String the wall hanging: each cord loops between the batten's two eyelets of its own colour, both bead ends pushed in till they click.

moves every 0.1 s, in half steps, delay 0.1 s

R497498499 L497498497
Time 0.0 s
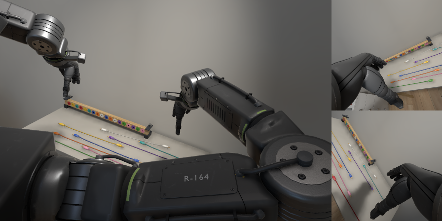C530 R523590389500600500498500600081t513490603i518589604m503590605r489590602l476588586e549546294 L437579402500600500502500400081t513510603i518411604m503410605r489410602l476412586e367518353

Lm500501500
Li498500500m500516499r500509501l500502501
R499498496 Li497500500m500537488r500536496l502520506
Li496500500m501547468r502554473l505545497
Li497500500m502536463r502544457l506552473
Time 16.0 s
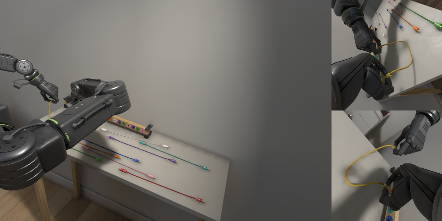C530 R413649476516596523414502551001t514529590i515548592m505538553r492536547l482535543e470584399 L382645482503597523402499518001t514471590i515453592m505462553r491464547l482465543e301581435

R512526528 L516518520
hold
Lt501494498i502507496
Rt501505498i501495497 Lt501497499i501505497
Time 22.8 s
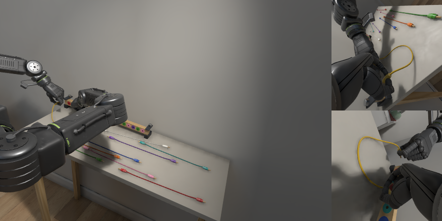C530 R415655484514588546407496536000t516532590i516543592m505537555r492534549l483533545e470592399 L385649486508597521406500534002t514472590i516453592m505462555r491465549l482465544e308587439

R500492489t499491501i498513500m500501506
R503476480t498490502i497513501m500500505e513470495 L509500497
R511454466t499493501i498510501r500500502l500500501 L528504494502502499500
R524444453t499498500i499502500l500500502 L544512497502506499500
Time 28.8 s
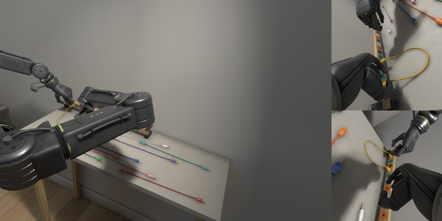C530 R436643460530590532430498571010t514524591i514556591m505536562r492534555l482533550e492581382 L395647485499597525400498503009t514476590i515444591m506464561r492466553l482467548e313577440

R555500457497552503500 L492492467504428499500t500501500r500500502l500500501e483504495
R553500458496552506500 L494492470506426498500e492522501
R553500458496552506500 L493490475506424500500
R553500458496552506500 L493492475506424500500
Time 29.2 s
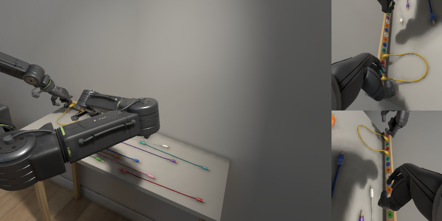C530 R445643453535591520455498590010t514524591i514556591m505536562r492534555l482533550e496582377 L393646479489597524407498463010t514477590i514444592m505464562r492466555l482467550e310574439

R553502458498552505500 L492494471507426502500
R553504458498552505500 L491496469505426502500e543500514
R553506458498552505500e509498484 L491498467505426502500e554488515
R549508459498550505500e507482489 L491500467503428503500e566476513
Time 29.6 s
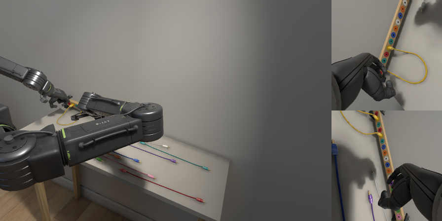C530 R454644446536593507485498599010t514524591i514556591m505536562r492534555l482533550e499583373 L391645474478596519432499427010t514477590i515444592m505464562r492466555l482467550e314576440

R546508462498546505500e502472493 L491502469504432505500e575464509
R541506466499542503500e500470494 L492502471502440506500e579458506
R535504473499534503500e499474496 L492502477501450504500e570456501
R526504478499526503500e499480498 L492500484499462504500e558460496
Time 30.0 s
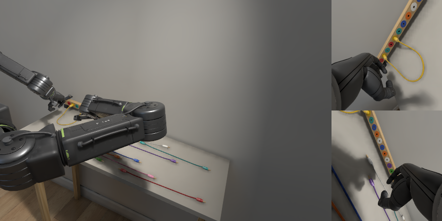C530 R462646439533594497512499599010t514524591i514556591m505536562r492534555l482533550e500580371 L390646469471595511465500406010t514477590i515444592m505464562r492466555l482467550e325571442

R514502486499516503500 L494500489499476503500e539474497
R506500494500508500500
hold
hold
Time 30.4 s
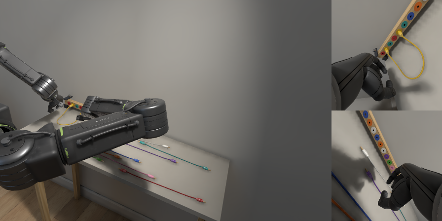C530 R466646437531595492524500597010t514524591i514556591m505536562r492534555l482533550e501577370 L389646467468595506482500402010t514477590i515444592m505464562r492466555l482467550e332566442

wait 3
R497498499 L497500499
hold
hold
R497500499
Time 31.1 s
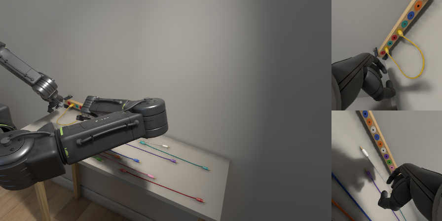C530 R466646437532594492524500597010t514524591i514556591m505536562r492534555l482533550e500577370 L389646467468595505482500402010t514477590i515444592m505464562r492466555l482467550e332566442

hold
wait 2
R499498498 B500497500
B502487500
B504474500
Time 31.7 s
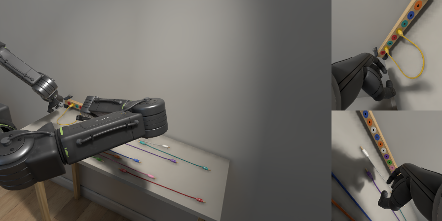C530 R466646437532594492524500597010t514524591i514556591m505536562r492534555l482533550e501577371 L389646467468595505482499402010t514477590i515444592m505464562r492466555l482467550e333566441

B506462500
B507452500
B508444500
B509440500
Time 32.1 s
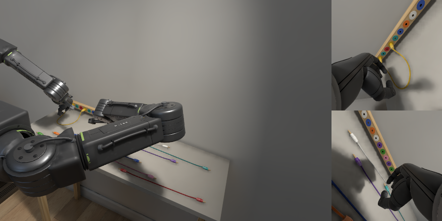C530 R481646433532594492525500597010t514524591i514556591m505536562r492534555l482533550e516577367 L404646463468595505482499402010t514477590i515444592m505464562r492466555l482467550e348566438

B509440500
B509443499
B508448499
B506457500
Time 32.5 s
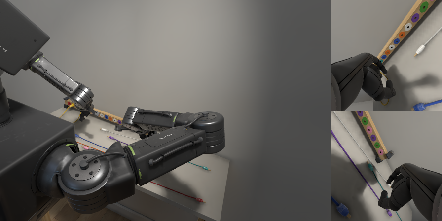C530 R507646427532595492524500597010t514524591i514556591m505536562r492534555l482533550e542577361 L430646458468594505482499402010t514477590i515444592m505464562r492466555l482467550e373566432

B504468500
B503481500
hold
hold
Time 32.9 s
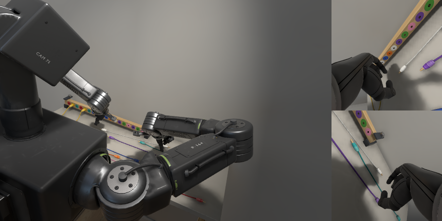C530 R522646424531595492524500597010t514524591i514556591m505536562r492534555l482533550e556577358 L445646454467594506482500402010t514477590i515444592m505464562r492466555l482467550e388566429

hold
hold
hold
hold
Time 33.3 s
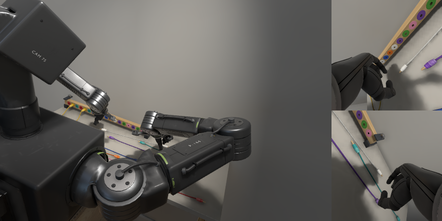C530 R521646424532594492525500597010t514524591i514556591m505536562r492534555l482533550e556577358 L444646454468595505482499402010t514477590i515444592m505464562r492466555l482467550e388566429

hold
hold
R504498522e488484515 L500516511500504500500e511500500
R512500547e480480526 L503530520502508499500e520500502
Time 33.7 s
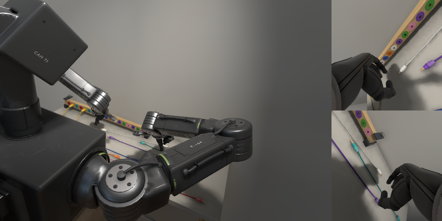C530 R522646424532594492525500597010t514524591i514556591m505536562r492534555l482533550e556577358 L445646454468595505482499402010t514477590i515444592m505464562r492466555l482467550e388566429

R523512572e473492537 L504532522502510499500e520502502
R529524583500498500500 L502524516
R527528575 L501514508
R521524560 L501506504
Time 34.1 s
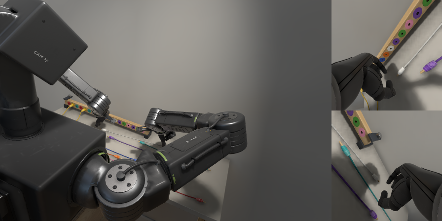C530 R525648434532594492524500597010t514524591i514556591m505536562r492534555l482533550e552576363 L445651458468594507478500402010t514477590i515444592m505464562r492466555l482467550e391566429

R513516538 L500502500500502500500
hold
hold
hold
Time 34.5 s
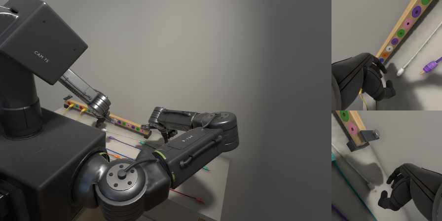C530 R528652442532594492524500597010t514524591i514556591m505536562r492534555l482533550e550579367 L445652458468594508477500403010t514477590i515444592m505464562r492466555l482467550e391566429

R499498498
hold
R496508499 L505508502
R490524501500498500500 L518524509499498498500
R484540503 L523540511
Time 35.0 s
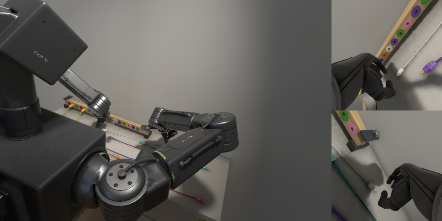C530 R528652443532595492524500597010t514524591i514556591m505536562r492534555l482533550e550579367 L446653459468594507477500403010t514477590i515444592m505464562r492466555l482467550e391567429

R484550503500498500500 L523550511502496499500
R490548501t500504500i500495500 L515548507502498499500t500496501i500505500
R493538498 L507538502
R497524497i500495500 L502524499t500496500i501505499
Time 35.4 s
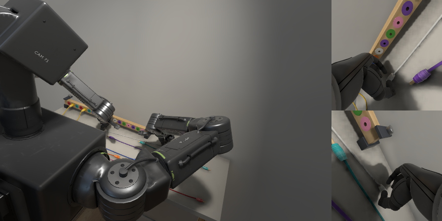C530 R526660443532594492523500597007t514525591i515554592m505536562r492534555l482533550e548584369 L450661461468595507478500402008t514475591i515446592m506464562r492466555l482467550e396573431

Ri500495500 L499512498i501506500
R499504498t500501500i500495500 Lt500498500
Rt500502500 Li500504501
Rt500499499i500499499 Lt500501499i500500499
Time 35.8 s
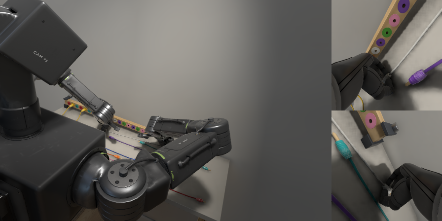C530 R525662443532594493523500597003t514527591i515549592m506536562r492534555l482533550e548586370 L450662461469595508479501402002t514473591i515452592m506464562r492466555l482467550e397575431

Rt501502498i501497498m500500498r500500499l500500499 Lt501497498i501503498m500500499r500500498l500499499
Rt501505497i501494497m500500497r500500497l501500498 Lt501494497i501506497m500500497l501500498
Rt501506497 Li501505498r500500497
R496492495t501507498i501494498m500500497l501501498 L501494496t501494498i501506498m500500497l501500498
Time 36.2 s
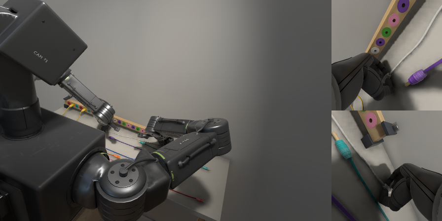C530 R525663443532595493523500597002t515528589i516548590m506536560r492534554l482533548e548586370 L450663461469595507478501402001t514472589i516452590m506464560r492466554l482467549e397575431

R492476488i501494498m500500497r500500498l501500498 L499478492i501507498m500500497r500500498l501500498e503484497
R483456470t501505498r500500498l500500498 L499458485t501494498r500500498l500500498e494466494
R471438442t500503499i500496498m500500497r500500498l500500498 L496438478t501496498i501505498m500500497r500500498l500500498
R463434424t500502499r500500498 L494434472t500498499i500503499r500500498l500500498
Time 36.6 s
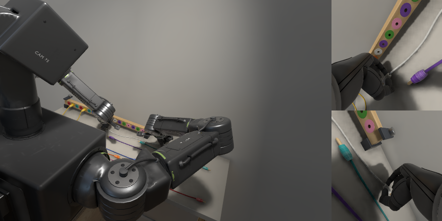C530 R524658441532595493523500597001t515528590i515548591m506536557r492534551l482533546e549584369 L450659460469595507478500402001t515472590i515453591m506464557r492466551l483467546e397572431

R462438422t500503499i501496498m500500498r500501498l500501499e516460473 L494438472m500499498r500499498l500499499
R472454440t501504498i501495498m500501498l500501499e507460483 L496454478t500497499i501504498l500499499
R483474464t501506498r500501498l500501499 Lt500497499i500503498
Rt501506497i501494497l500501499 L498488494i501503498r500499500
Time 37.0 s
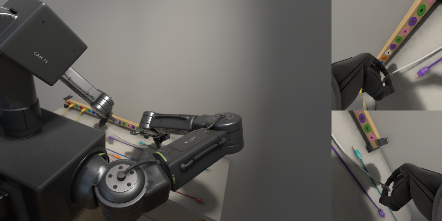C530 R518649429532595493522499597002t515528590i516547591m506537554r492534549l482534544e552577364 L449649455469595508478501402002t514472590i515453592m506463554r492466549l482466545e394566429

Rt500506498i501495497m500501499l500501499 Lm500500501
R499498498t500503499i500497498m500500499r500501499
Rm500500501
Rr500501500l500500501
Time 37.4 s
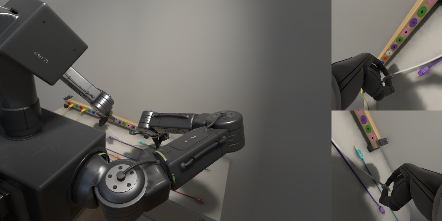C530 R518649428532595493523500597002t515528590i515547591m506538553r492535548l482535543e552576363 L449648455469595507478500402002t514472590i516453591m506463555r492465549l482466544e393565429

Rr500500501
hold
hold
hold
